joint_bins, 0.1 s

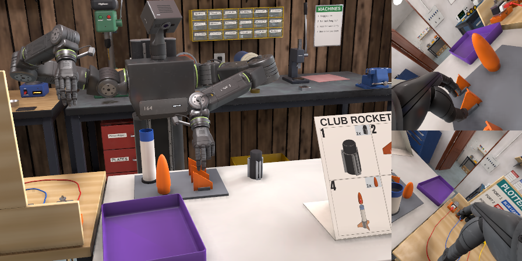R joints 155 75 -123 119 -87 81 -138, 440 -316 286, 0 0 -100, 100 0 0, 81, tips 13 -10 103, 18 89 104, 3 90 105, -11 90 102, -24 88 86. L joints 103 29 -111 110 51 -65 89, 546 47 66, 9 -1 -100, -99 10 -9, 32, tips 12 -17 105, 20 -61 106, 5 -61 106, -8 -34 55, -18 -33 50. Torso joints 610. Base. Camera 1682 -209 533, -94 20 -29, 22 97 -3

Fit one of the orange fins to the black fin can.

128 128 128 128 128 128 128 255 128 128 128 128 128 128 128 128 128 128 128 128 128 128 128 125 128 128 127 126 130 128 87 128 128 128 128 129 128 128 128 128 128 128 128 128 128 128 128 128 128 128
